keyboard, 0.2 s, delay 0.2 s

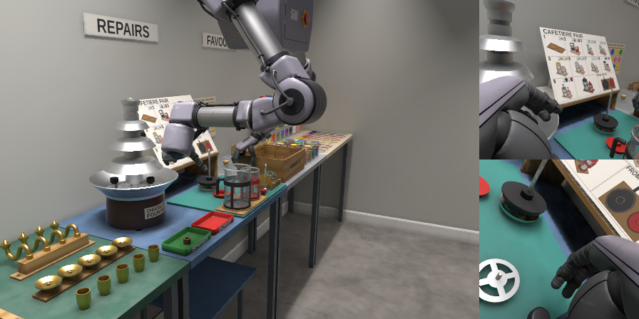R 27 438 1750, 0 100 0, -98 0 -20, 44, tips 15 17 125, 23 77 125, 5 76 125, -11 40 66, -27 38 60. L -139 271 1141, 37 68 63, 69 25 -68, 96, tips 15 11 123, 26 -103 125, 5 -104 125, -16 -104 122, -40 -101 104. Base. Camera 513, 0 23 97, 100 -1 0

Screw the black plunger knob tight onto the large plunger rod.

R> a1 f17 x2 thumb 0 -2 0 middle 0 2 0 ring 0 0 1
